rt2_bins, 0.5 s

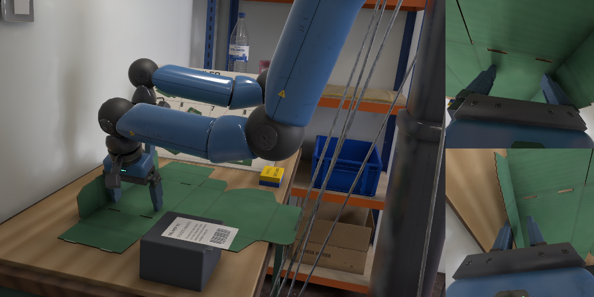R 523 -91 70, 1 0 -100, -100 6 -1, 32. L 469 53 31, -2 -37 -93, 100 -6 0, 94. Base. Camera 85 901 437, 21 -93 -28, -97 -24 7

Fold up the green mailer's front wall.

0 132 127 127 128 129 128 255 128 128 128 128 128 128 0 128 128 128
